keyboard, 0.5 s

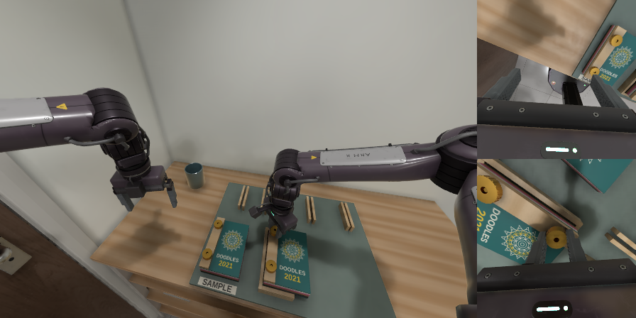R 125 547 327, 0 100 0, -45 0 89, 30. L -243 395 314, 0 100 0, 99 0 11, 110. Base. Camera 658, 0 60 80, 100 0 0

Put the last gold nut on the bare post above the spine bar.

R> f6 x6
